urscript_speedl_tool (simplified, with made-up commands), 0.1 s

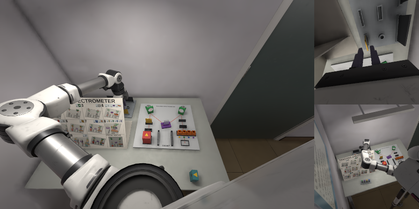R -219 556 488, 1 100 -1, 7 1 100, 21. Base. Head -20 48. Camera 655, 0 74 67, 100 0 0

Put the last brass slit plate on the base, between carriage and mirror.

speedl(in_tool([0.006, 0.000, 0.019, 0.00, 0.00, 0.00]), a=5)
rq_move(206)
set_base([0.000, 0.000, 0.00])
set_head([0.00, 0.00])
